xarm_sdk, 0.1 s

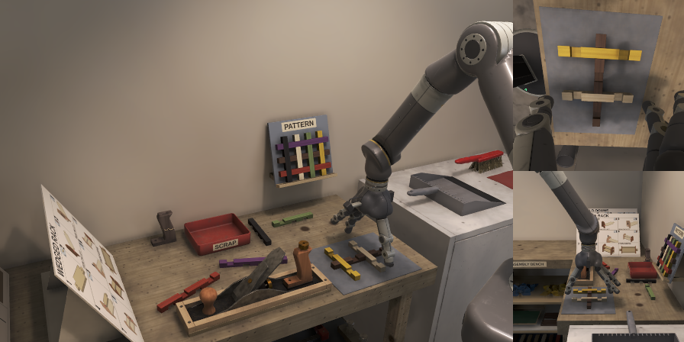R 535 -175 58, 1 1 -100, 94 -35 1, 152, tips 0 -92 176, 30 124 157, 0 91 178, -30 116 165. Base. Camera -20 894 793, 62 -67 -41, -73 -68 1
arm.set_servo_cartesian([534.8, -175.5, 57.5, 179.4, -0.8, 69.6])
arm.set_gripper_position(850)
arm.move_thumb(0.0, -92.4, 176.1)
arm.move_index(30.3, 124.2, 157.3)
arm.move_middle(0.0, 90.6, 178.4)
arm.move_ring(-30.3, 115.6, 164.7)
base.move(0.0, 0.0, 0.0)

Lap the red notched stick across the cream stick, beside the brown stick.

arm.set_servo_cartesian([534.9, -175.5, 57.3, 179.4, -0.8, 69.6])
arm.move_thumb(0.0, -92.6, 176.0)
arm.move_index(30.3, 123.9, 157.4)
arm.move_middle(0.0, 90.5, 178.4)
arm.move_ring(-30.3, 121.8, 159.5)
